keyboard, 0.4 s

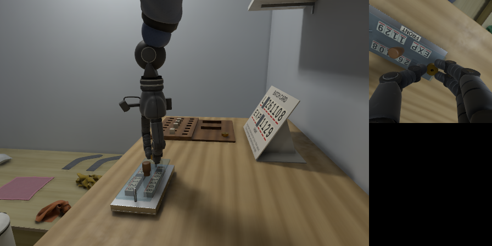R -85 259 606, 0 100 0, -31 0 95, 15, tips 0 -19 176, 15 17 178, -15 20 178. Base. Camera 1122, 0 27 96, 100 1 0

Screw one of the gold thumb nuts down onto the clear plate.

> a2 e41 x15
